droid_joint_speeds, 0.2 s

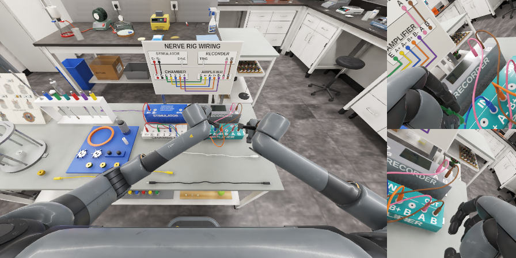R joints 5 60 -30 131 20 -81 73, 488 -259 143, -3 4 -100, 94 -34 -4, 9, tips 18 28 108, 26 64 109, 6 43 75, -13 40 67. L joints 32 14 -49 97 3 -68 45, 587 -66 139, 15 -8 -99, -93 32 -16, 0, tips 15 -39 122, 24 -57 125, 6 -55 123, -13 -42 57. Torso joints 716. Base. Head 0 52. Camera 126 0 664, 62 0 -79, 0 -100 0

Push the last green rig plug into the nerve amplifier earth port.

[-0.03, 0.03, -0.08, 0.00, -0.26, 0.00, 0.03, 0.90, 0.000, 0.000, 0.000, 0.000, 0.000, 0.000, 0.000, 0.000, 0.000, 0.000, 0.000, 0.000, 0.06, -0.04, -0.11, -0.44, -0.02, 0.27, -0.10, 1.00, 0.000, 0.000, 0.000, 0.000, 0.000, 0.000, 0.000, 0.000, 0.000, 0.000, 0.000, 0.000, 0.001, 0.000, 0.000, 0.00, 0.00, 0.00]
